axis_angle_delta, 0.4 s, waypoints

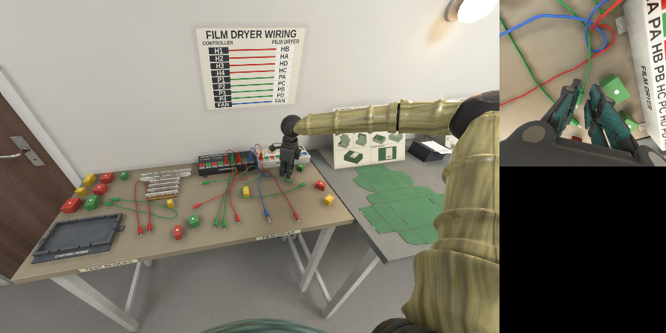R 728 -382 52, -1 -2 -100, 72 -69 0, 18. Base. Head -17 38. Camera 133 -26 611, 75 -23 -61, -29 -96 0

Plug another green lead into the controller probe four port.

position: 0.0 0.0 -3.0; rotation: -0.61 0.02 0.79 0.1
